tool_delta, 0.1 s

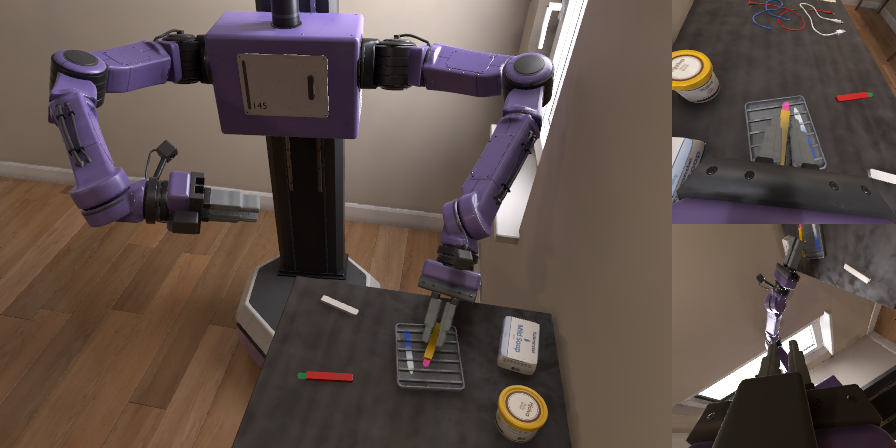R -140 479 607, 95 25 17, -29 92 25, 16. L 157 684 512, -30 67 -68, -91 0 41, 13. Camera 735, -1 65 76, 100 1 0

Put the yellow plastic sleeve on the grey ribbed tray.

R500500500 L487500516500500500487
